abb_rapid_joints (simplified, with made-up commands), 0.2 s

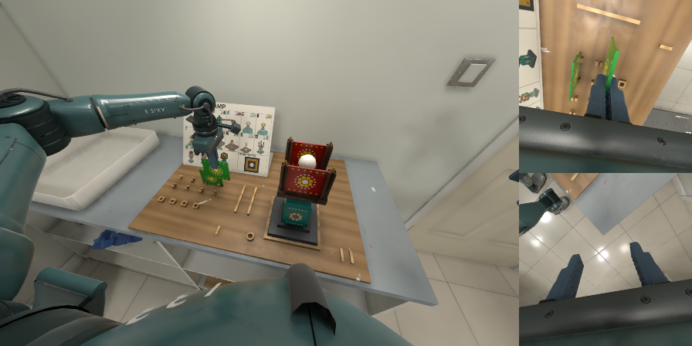R joints 107 73 -79 108 -75 114 -23, 379 -361 364, 0 1 -100, 88 -47 0, 63. L joints 97 46 -102 87 -85 83 -50, 518 258 192, 0 0 -100, -100 1 0, 3. Torso joints 414. Base. Head 12 43. Camera 110 17 567, 72 15 -68, 21 -98 0
T_ROB_R: MoveAbsJ [106.8,72.7,-78.7,108.3,-75.5,113.7,-22.8], v10, fine, tool0;
T_ROB_R: g_MoveTo 62.6;
T_ROB_L: MoveAbsJ [96.8,45.9,-101.6,87.5,-84.8,83.4,-49.7], v10, fine, tool0;
T_ROB_L: g_MoveTo 3.4;
Set_torso [413.9];
Set_base [0.0,0.0,0.0];
Set_head [12.0,42.9];

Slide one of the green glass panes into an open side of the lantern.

T_ROB_R: MoveAbsJ [106.9,72.6,-78.6,108.2,-75.4,113.9,-22.7], v10, fine, tool0;
T_ROB_L: MoveAbsJ [100.8,41.7,-100.4,89.0,-81.7,86.8,-44.4], v300, fine, tool0;
T_ROB_L: g_MoveTo 0.4;
Set_torso [413.1];
Set_base [0.1,0.0,0.0];
